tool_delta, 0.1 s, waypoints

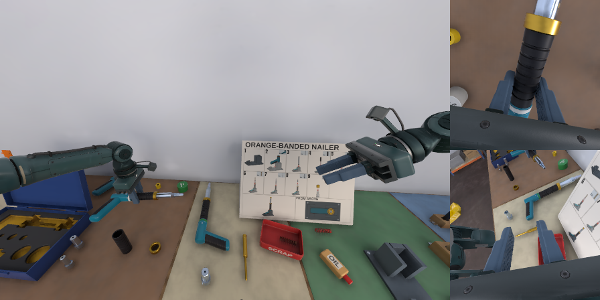R 236 223 275, -84 54 8, 19 15 97, 32. L -343 458 420, 1 100 1, 3 1 -100, 29. Base. Camera 525, 0 50 87, 100 0 0

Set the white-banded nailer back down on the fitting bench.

R500500500 L498500539500500500472 B500500500
